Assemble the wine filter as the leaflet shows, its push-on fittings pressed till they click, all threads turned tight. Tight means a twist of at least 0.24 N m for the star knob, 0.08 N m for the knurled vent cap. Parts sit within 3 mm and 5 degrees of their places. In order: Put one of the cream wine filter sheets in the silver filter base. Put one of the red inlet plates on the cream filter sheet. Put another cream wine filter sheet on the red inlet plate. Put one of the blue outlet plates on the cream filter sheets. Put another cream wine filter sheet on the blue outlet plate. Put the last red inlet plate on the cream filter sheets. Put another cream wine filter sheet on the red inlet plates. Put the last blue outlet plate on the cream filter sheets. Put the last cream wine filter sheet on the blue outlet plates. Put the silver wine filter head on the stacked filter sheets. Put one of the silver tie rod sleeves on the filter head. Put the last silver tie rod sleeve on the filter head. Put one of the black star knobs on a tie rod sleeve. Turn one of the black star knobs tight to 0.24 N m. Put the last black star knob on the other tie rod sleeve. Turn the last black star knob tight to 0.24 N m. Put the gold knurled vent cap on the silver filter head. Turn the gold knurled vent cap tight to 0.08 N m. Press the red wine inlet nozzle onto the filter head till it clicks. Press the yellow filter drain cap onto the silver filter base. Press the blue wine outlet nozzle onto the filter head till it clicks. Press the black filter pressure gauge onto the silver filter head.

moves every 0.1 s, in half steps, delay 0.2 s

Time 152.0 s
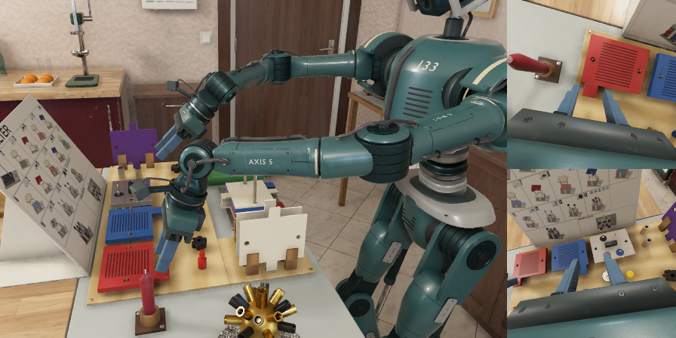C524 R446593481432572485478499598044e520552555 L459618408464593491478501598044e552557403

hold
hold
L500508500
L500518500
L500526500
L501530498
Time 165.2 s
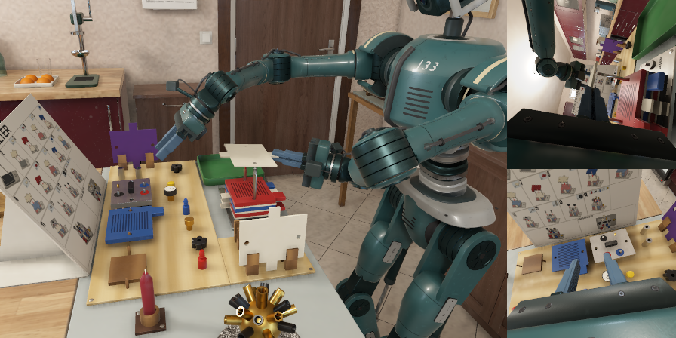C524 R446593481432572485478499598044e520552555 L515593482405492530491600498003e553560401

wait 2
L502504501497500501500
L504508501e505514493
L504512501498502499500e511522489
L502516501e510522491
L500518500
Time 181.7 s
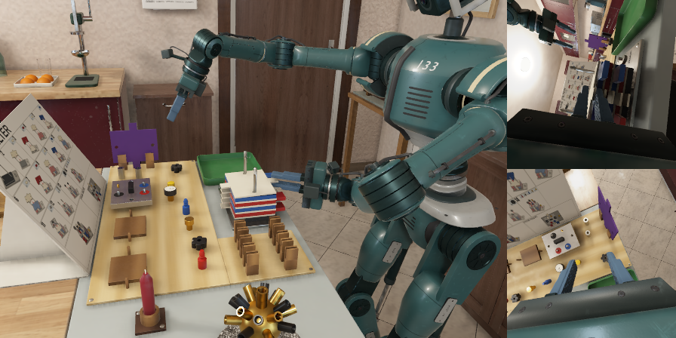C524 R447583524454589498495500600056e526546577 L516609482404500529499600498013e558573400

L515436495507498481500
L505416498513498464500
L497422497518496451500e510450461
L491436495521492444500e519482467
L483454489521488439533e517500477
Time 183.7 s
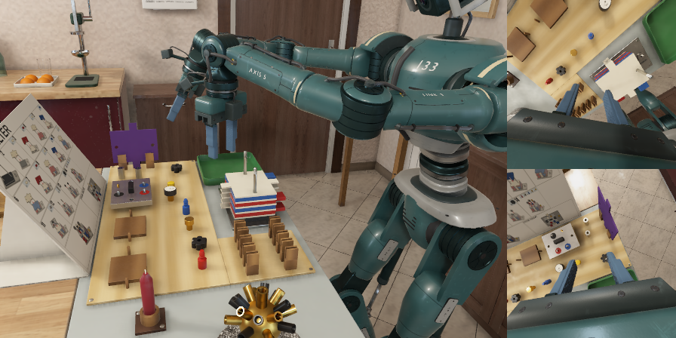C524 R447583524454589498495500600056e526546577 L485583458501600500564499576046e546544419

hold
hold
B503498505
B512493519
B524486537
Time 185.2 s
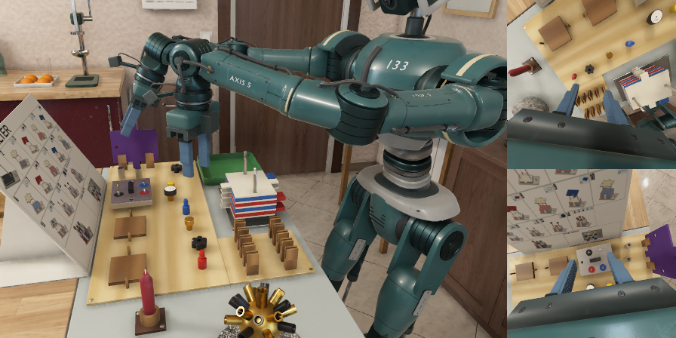C524 R424583493455589489475499597056e489546560 L474583436501600500547499588046e542544410

hold
hold
hold
R500514500
R501532498
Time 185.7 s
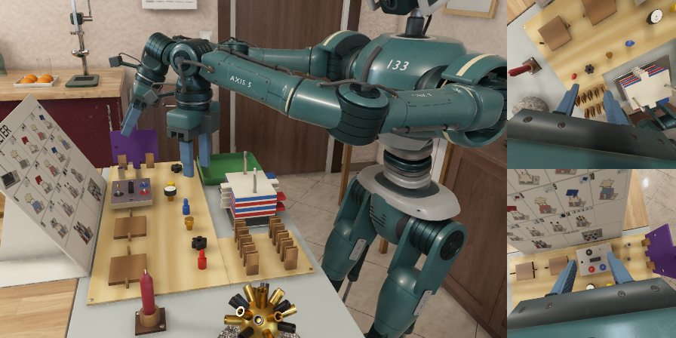C524 R424583493455589489475500597056e489546561 L474583436501600500547499588046e542544410

R499562497
R499588497
R501602498
R501602498
R501580496
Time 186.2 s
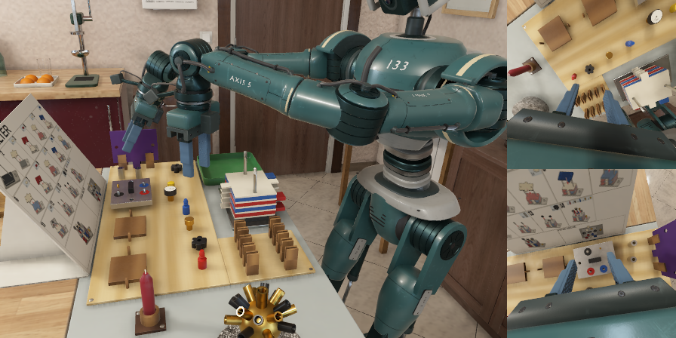C524 R424596492455589489475499597056e489552561 L474583436501600500547499588046e542544410

R501552498
R501524498
hold
R500500500
hold
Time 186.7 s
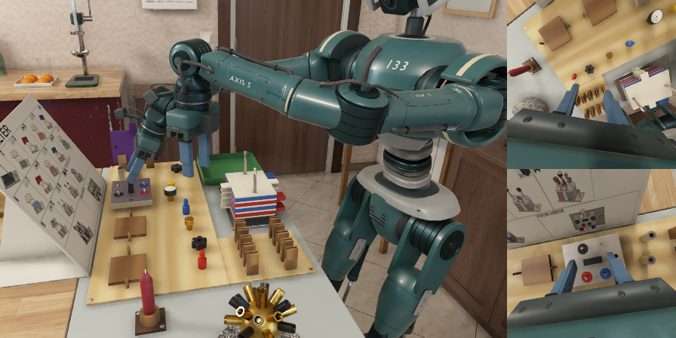C524 R424614492455589489475499597056e490560560 L474583436501600500547499588046e542544410

hold
R500508500
R498516499
R498524499
R498528499
R500526500500502500500
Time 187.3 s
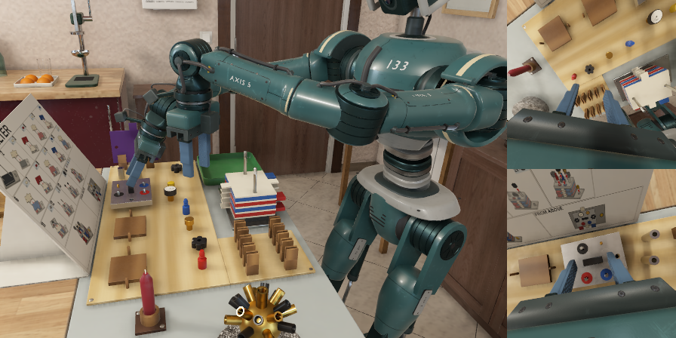C524 R424617492455589489475499597056e490561560 L474583436501600500547499588046e542544410

R500520500
R500510500
hold
hold
R500500500500500500460
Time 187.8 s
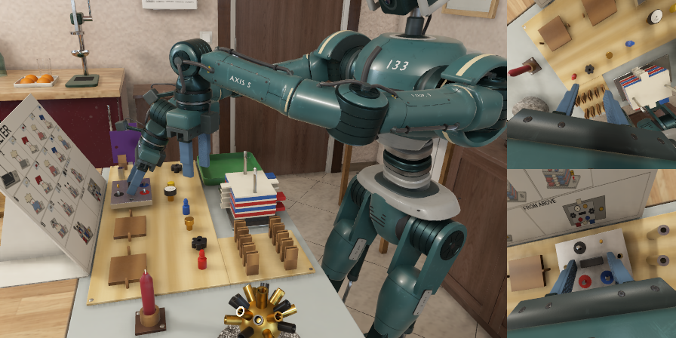C524 R424622492455589489476499597056e491564559 L474583436501600500547499588046e542544410

R500500500500500500460
R500500500500500500460
R500500500500500500460
R500500500500500500490
R500500500500500500490
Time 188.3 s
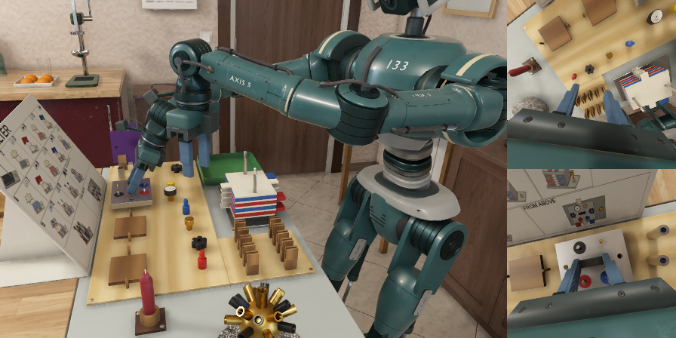C524 R424622492455589489476499597040e491564559 L474583436501600500547499588046e542544410

R500500500500500500490
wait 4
R500482500
R502462501e496478505
R507436498e496468511
R520424497e498470516
R545434494499500502500e500478522
R571450488e503480527
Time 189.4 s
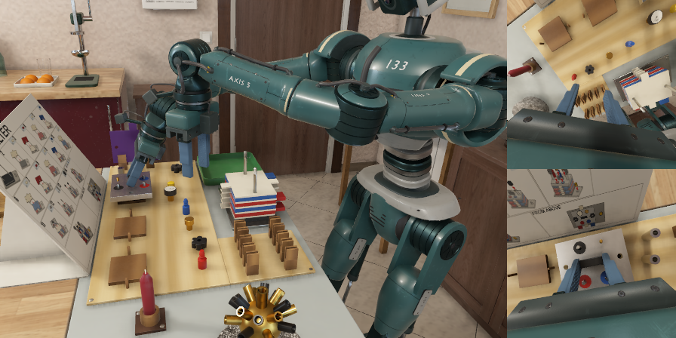C524 R424615492455589489476499597040e490560560 L474583436501600500547499588046e542544410

R596456485497502501500e505484532
R613452483497502501500e503484520
R620450482e501484513
R622450482497500501500e499484502
R620452482497502503500e496482488
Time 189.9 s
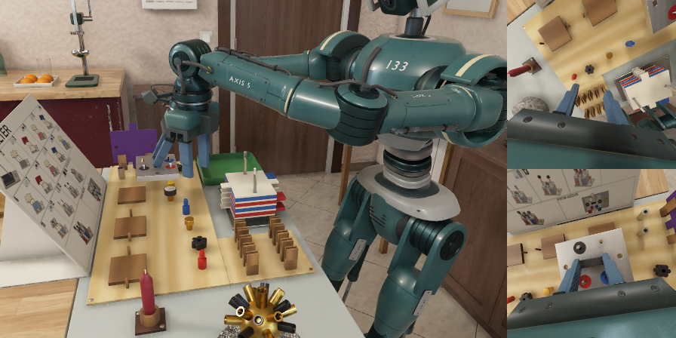C524 R445601488454588489477500597040e491555567 L474583436501600500547499588046e542544410

R622452482
R623452480
R619452481497500501500
R609456484e492452448 Le500498500
R596466485499502502500e496424449
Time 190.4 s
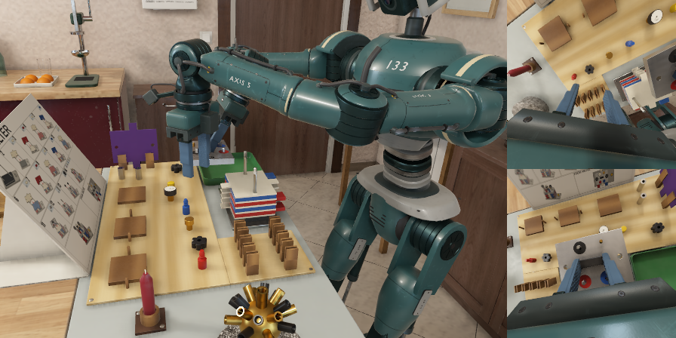C524 R478587483452587488478502597040e490550562 L474583436501600500547499588046e542544410

R568488490499502502500e500438461
R541510494e502464477
R518524498e499492491
R507528498e498510495
R503516499e499506497
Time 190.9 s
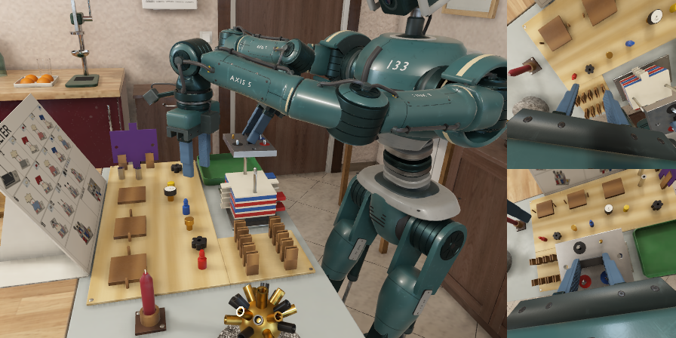C524 R500582479451586487478503598040e489537551 L474583436501600500547499588046e542543410

hold
hold
hold
R500498500
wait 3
R502502501497502501500
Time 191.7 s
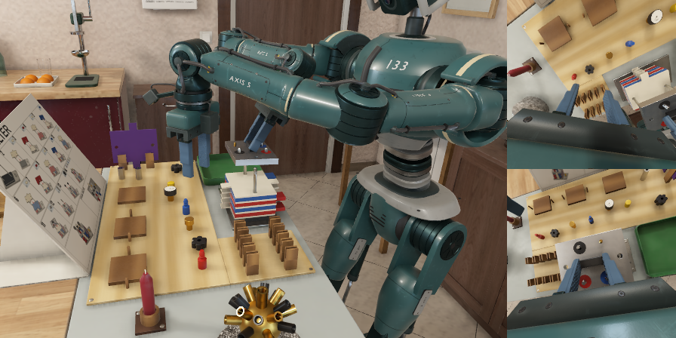C524 R500586479451586487478503598040e489538550 L474583436501600500547499588046e542543410

R503506499
R501510498
R501514498
R502516501
R503518503
R501520503
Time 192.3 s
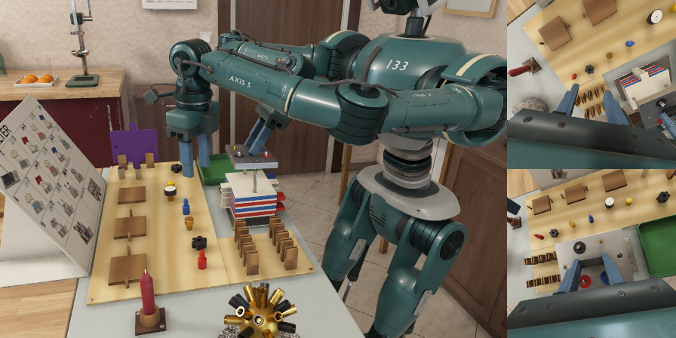C524 R500589478451586486479504598040e488540550 L474583436501600500547499588046e542543410

R500526500503500499500
R501534498506502496500
R499538497507500494500
R499536497504500495500
R500532500
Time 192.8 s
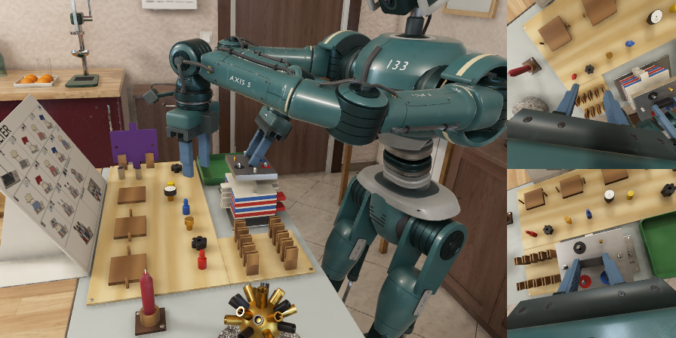C524 R501597479452587488479502598040e488544549 L474583436501600500547499588046e542543410

R500520500
R500514500502500501512
hold
hold
hold
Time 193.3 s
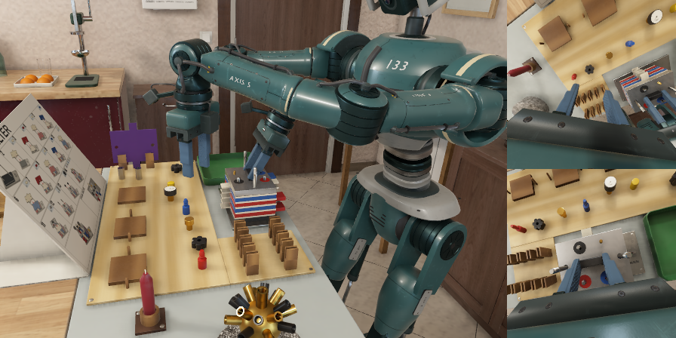C524 R500605478454588490479500598040e488548548 L474583436501600500547499588046e542543410

hold
hold
R500484500
R499462502
R497438503
R492426505499502497500
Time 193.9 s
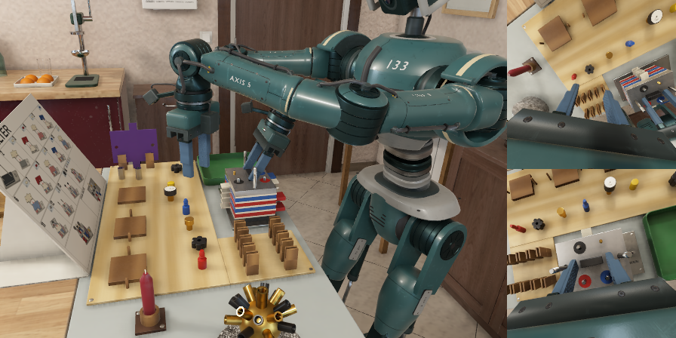C524 R500602478454588490479500598052e488546548 L474583436501600500547499588046e542543410

R473446515500504496500
R449480528500506494480
R423510539501508492500
R402530549502508490500
R394538554501508492500e517516575
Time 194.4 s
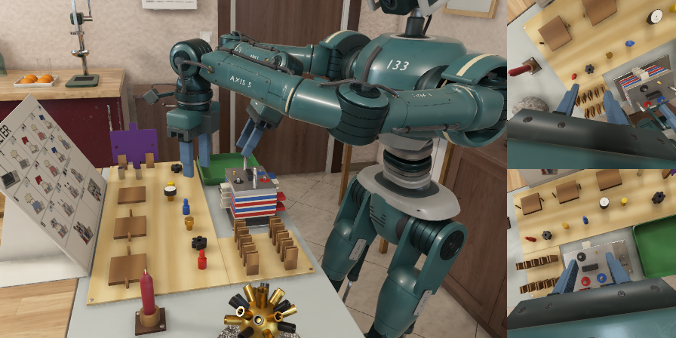C524 R494590482456589491482501598049e489541556 L474583436501600500547499588046e542543410

R391540555499510491500
R391540555499510491500
R391540557501508492500
R390540554503508493500
R390540554501510492500
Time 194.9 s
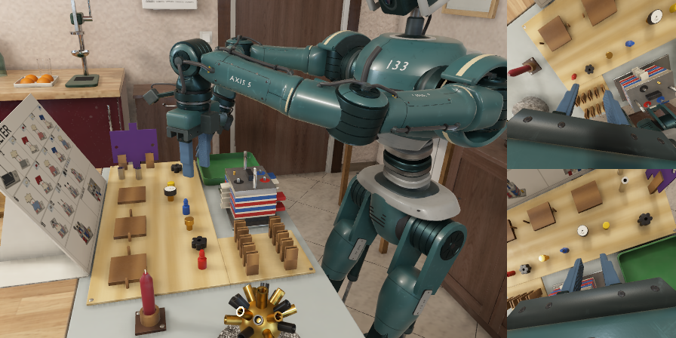C524 R466600497465593495491501600032e493546574 L474583436501600500547499588046e542543410

R392540553501510492500
R394540554503508493500
R403536547502508494500e491508473
R419530540500508494500
R443518527501506496500
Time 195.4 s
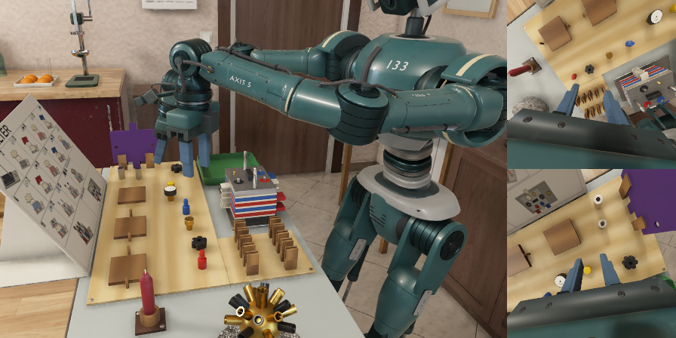C524 R436611513473596500499500600032e493551575 L474583436501600500547500588046e542543410

R467512513501504498500
R484504503
hold
hold
hold
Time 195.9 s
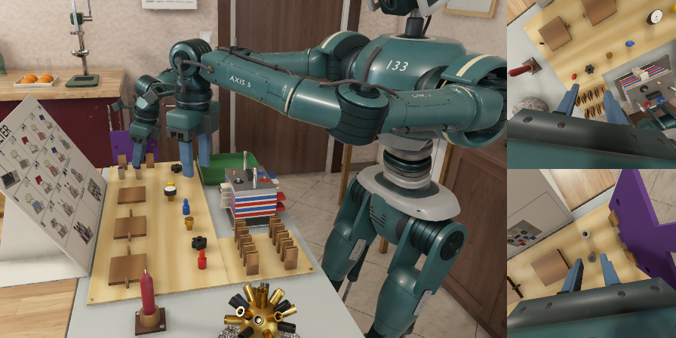C524 R422616520477597502504499600032e491553568 L474583436501600500547499588046e542544410

hold
R500510500
R500518500
R498524499
R498526499502500501500
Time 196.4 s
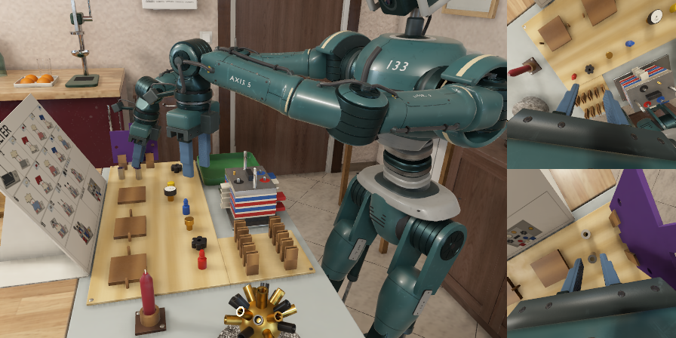C524 R422618520476597502504499600032e491553568 L474583436501600500547499588046e542544410

R500524500
R500520500
R500510500
hold
R500500500500502500468
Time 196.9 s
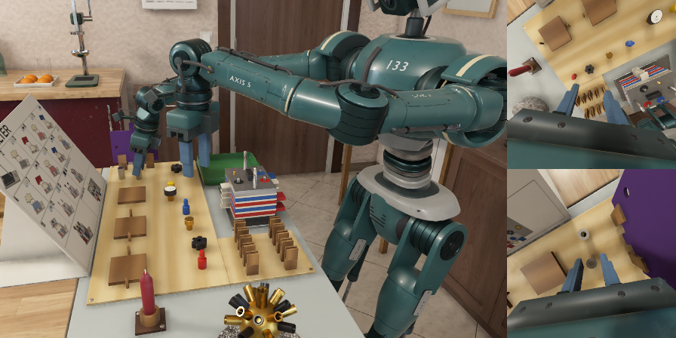C524 R422624520476597503504498600032e491556567 L474583436501600500547499588046e542544410

hold
hold
hold
hold
hold
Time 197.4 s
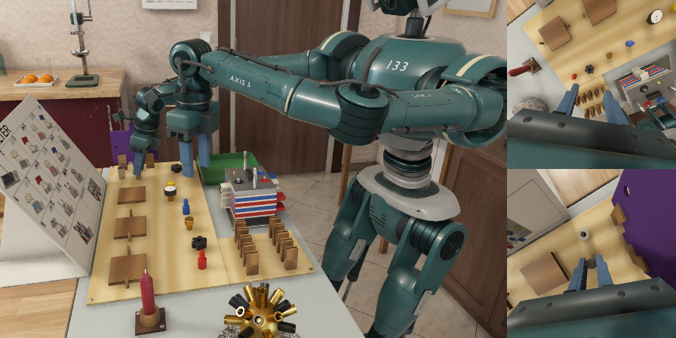C524 R422624520476597503505498600017e491556567 L474583436501600500547499588046e542544410

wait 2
R504492500
R512484496500498500500
R532476489498496499500
R555470480498496499500
R579460472500492500500
R599452465501490498500e512472537
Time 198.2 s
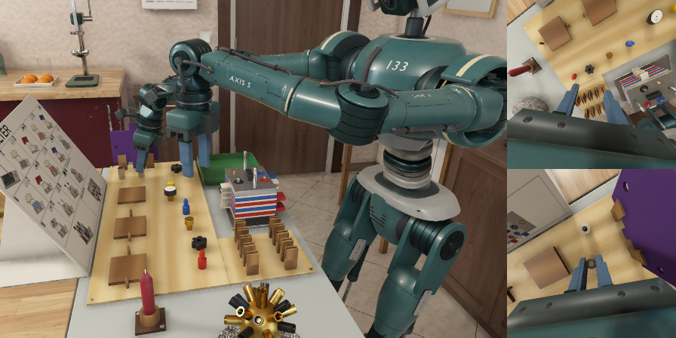C524 R425621519476597502504499600017e492555569 L474583436501600500547499588046e542544410

R609446460499490497500
R614446460499490497500
R614446460499490497500
R613444462499490497500
R614444460499490497500
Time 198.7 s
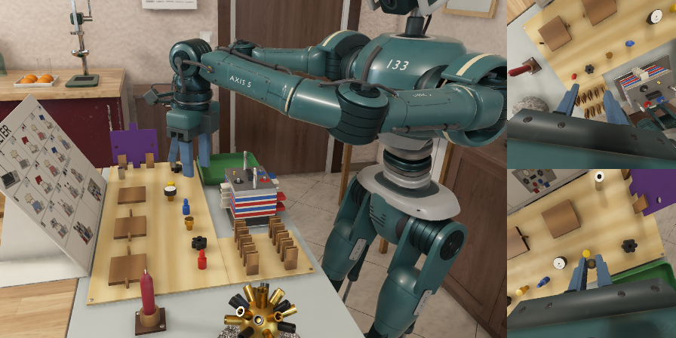C524 R451607509476597499495500600017e495548578 L474583436501600500547499588046e542543410

R612446459498490499500
R612446459498488499500e490470470
R607450461499490497500e488464463
R589456468499490497500e489472462
R568468474501490498500
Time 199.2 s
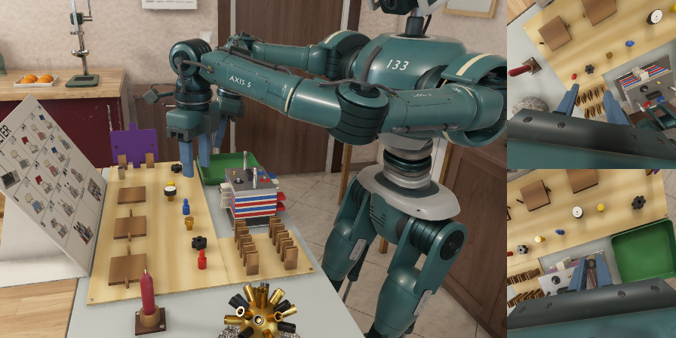C524 R482592497476597495485502599017e494542576 L474583436501600500547499588046e542543410

R541492483
R520510493498498499500
R507512498
hold
hold
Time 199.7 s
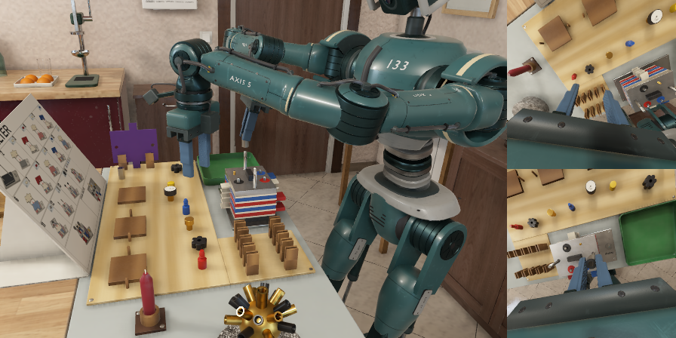C524 R498586491477597492479503598017e492538568 L474583436501600500547499588046e542543410

hold
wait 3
R498504499502498501500
R498510499
R498514499
R500516500
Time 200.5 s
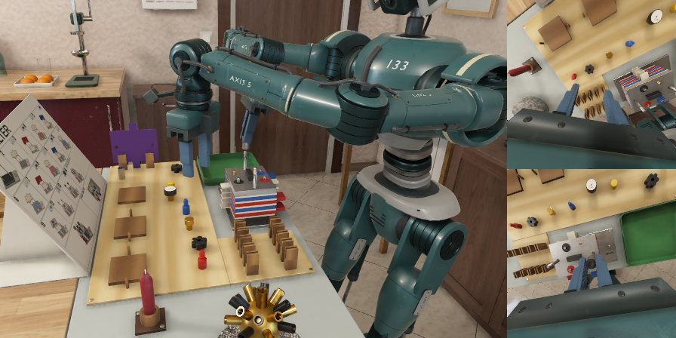C524 R498588491477597493478502598017e491539568 L474583436501600500547499588046e542543410

R500518500
R499522502
R499528502502500501500
R500530500
R501534498504500500500
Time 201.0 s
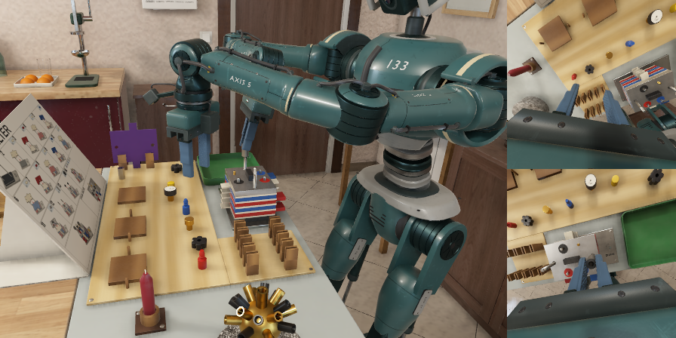C524 R497593491477597493478502598017e491541568 L474583436501600500547499588046e542543410

R499536497506500500500
R499526497
R501516498499500502511
hold
R500502500500500500500
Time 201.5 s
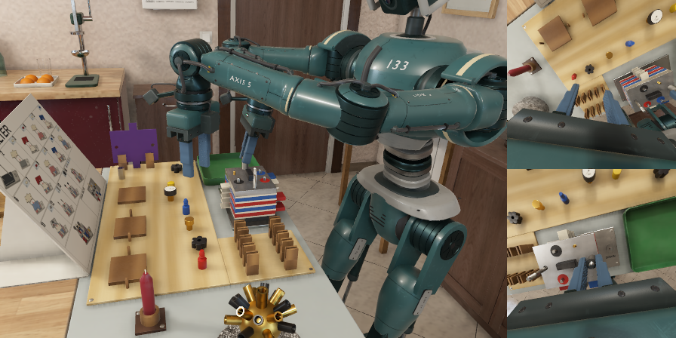C524 R498601491476597496478499598018e490545566 L474583436501600500547499588046e542543410

hold
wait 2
R500482500 L500514500
R500462500 L501532498
R495438502500502500500 L500562496
R488426504502504501500 L500588496
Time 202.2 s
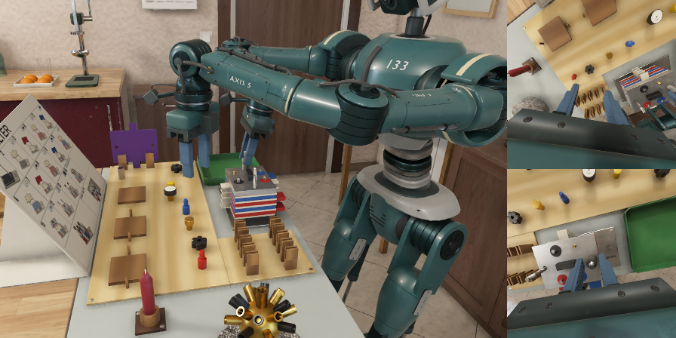C524 R498600491476597496478499598028e490545566 L474584436501600500547499588046e542544410

R468446511501508503500e507468511 L500608496
R444480517501512503504 L500614494
R415512526501516503500 L500596496
R395534533502518505500 L499570497
R386542536502520507500 L500540500
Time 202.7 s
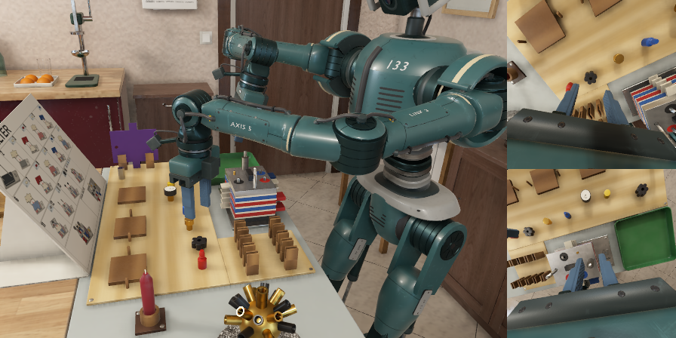C524 R490586493475597498484498599029e492538569 L474609435501600500547499588046e543557408

R381544536500518506500 L500516500
R380544536500518506500 L500504500
R379544537501518509500e500512500 L500502500
R379544537501518509500 Le501494498
R380542536499518508500
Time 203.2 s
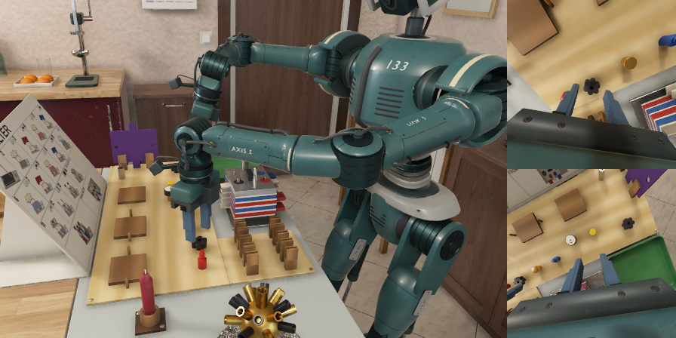C524 R460597503471596504502497600032e493545575 L474619434501600500547500588046e544563409

R380544536498518510500
R381546536500518511500
R389542533499518508500
R401536529499516508500
R426526521499512508500
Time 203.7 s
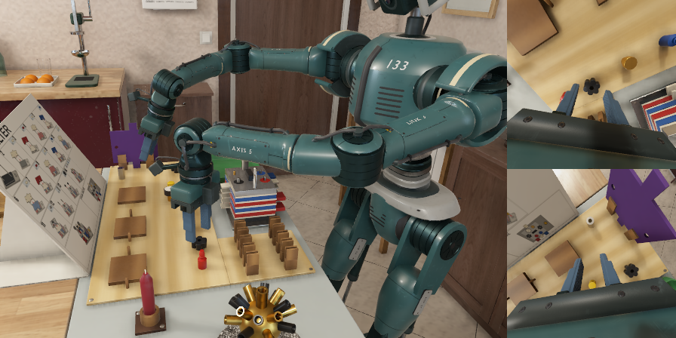C524 R427610515465593510520497598032e491549569 L474620434501600500547500588046e544562409

R450518513500510506500
R474508505
hold
hold
R500500500499500502500
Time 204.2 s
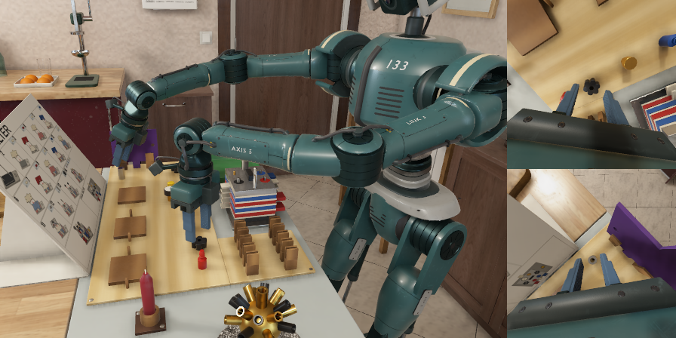C524 R409616521463592514530498595032e489553558 L474619434501600500547500588046e544562409

hold
hold
hold
R500510500
R498518499
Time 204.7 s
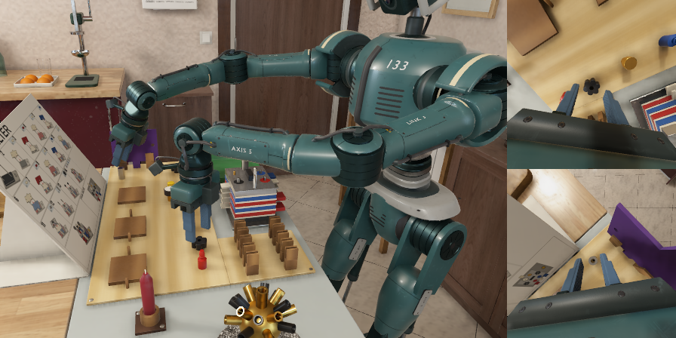C524 R409616520462591513530499595032e489553558 L474619434501600500547500588046e544562409

R498524499
R500528500
R500526500
R500520500
R500510500
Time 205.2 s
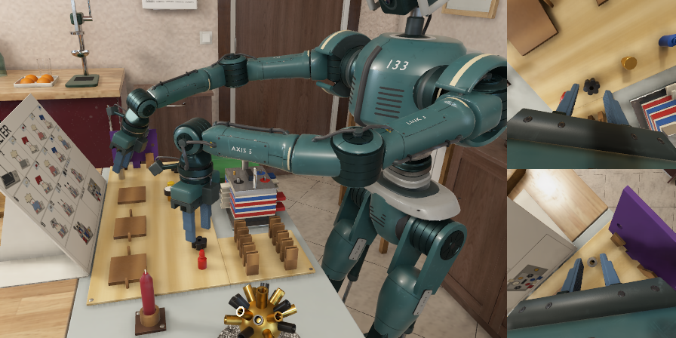C524 R409622521462591513530499595032e489556557 L474619434501600500547500588046e544562409

R500504500
hold
R500500500500500500468
hold
hold
hold
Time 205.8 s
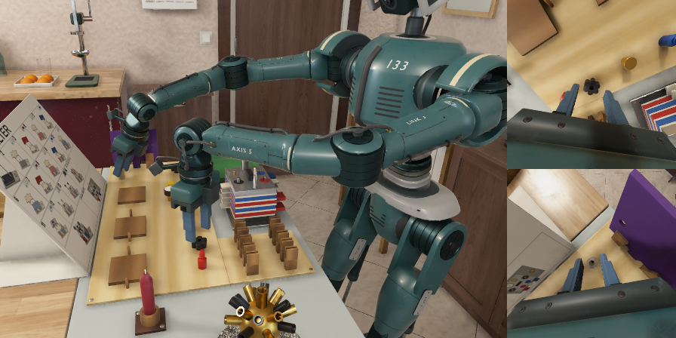C524 R409624520462591513530499595022e489557557 L474619434501600500547500588046e544562409

hold
hold
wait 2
R504492500
R511484493500498500500
R531480482501490498500
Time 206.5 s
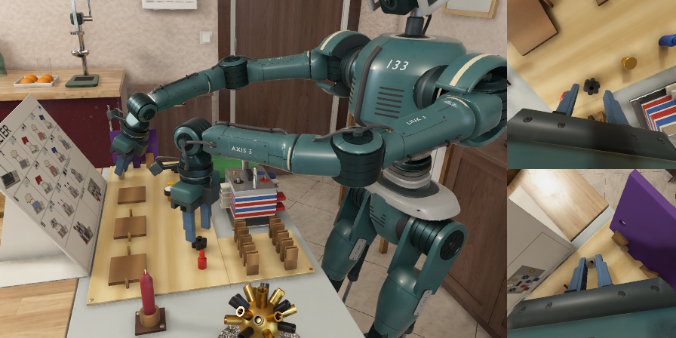C524 R409624520462591513530499595017e489557557 L474619434501600500547500588046e544562409

R554476469502480494500
R578468457501470492500
R598462445499464491500e506472541
R608458441499460491500
R611456439499458491500
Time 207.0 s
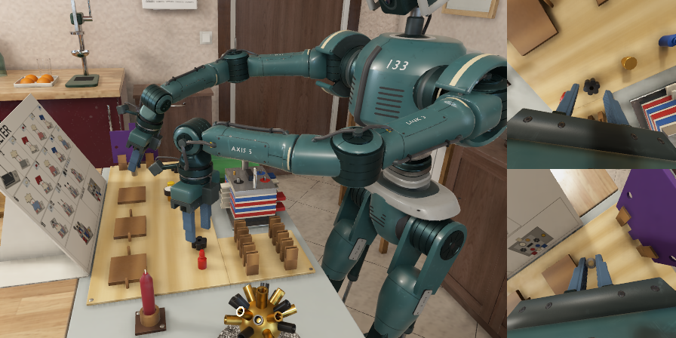C524 R423617512463593507513497599017e490554564 L474620434501600500547499588046e544562409

R611456438499456491500
R611456438498456493500
R613456438498458495500
R612454436497458497500e497480490
R612456436496456499500e496474483
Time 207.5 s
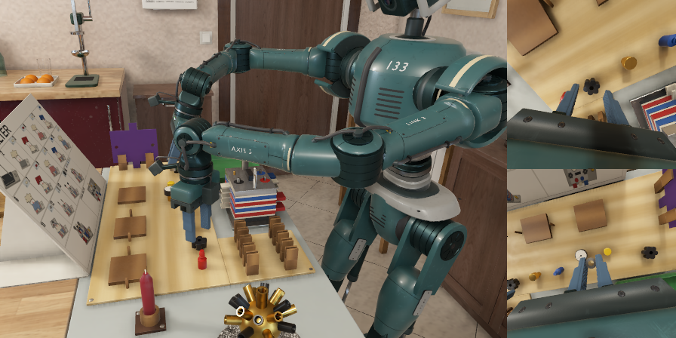C524 R453604495469595492473499596017e492548571 L474619434501600500547499588046e544562409

R611456438496456499500e494476476
R611456438496458500500
R610454437495458502500
R604458441494458504500
R593462447494460504500
